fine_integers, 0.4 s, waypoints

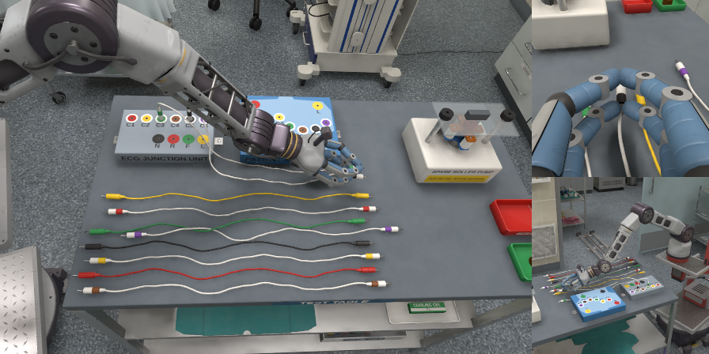R 1114 -204 67, 83 -39 -39, -42 -91 2, 0, tips 18 -5 147, 18 5 148, -18 9 147, -18 -7 147. Base. Camera 705 -570 767, 25 49 -84, 93 -35 8
111353,-20357,6669,23728,-5049,15706,0,1842,-547,14693,1842,528,14775,-1842,948,14725,-1842,-714,14689,0,0,0

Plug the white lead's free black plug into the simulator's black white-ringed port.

111113,-18524,9554,24886,-1774,14316,0,1842,546,14185,1842,-1160,13956,-1842,-656,14022,-1842,770,14050,2,1,0
